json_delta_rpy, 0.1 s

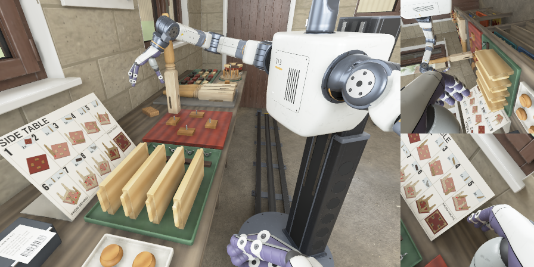R 540 -338 1063, 0 0 -100, 100 0 0, 96, tips 15 -12 123, 21 106 124, 4 106 125, -13 107 122, -28 104 102. L 471 464 1021, 67 -53 -53, 59 81 -7, 73, tips 15 -3 125, 21 -91 126, 4 -91 126, -12 -91 122, -27 -91 109. Base. Camera 524 562 1284, -19 -86 -47, -97 23 -3

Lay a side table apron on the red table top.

{"right": {"position": {"x": -1.1, "y": 3.1, "z": -3.5}, "rotation": {"roll": 2.2, "pitch": 0.8, "yaw": -2.3}, "grip": 0.84, "thumb": {"thumb_x": 0.0, "thumb_y": 3.5, "thumb_z": 0.0}, "index": {"index_x": 0.0, "index_y": -5.1, "index_z": 0.2}, "middle": {"middle_x": 0.0, "middle_y": -3.5, "middle_z": 0.0}, "ring": {"ring_x": 0.0, "ring_y": -3.6, "ring_z": 0.0}, "little": {"little_x": 0.0, "little_y": -2.4, "little_z": 1.2}}, "left": {"grip": 0.75}}
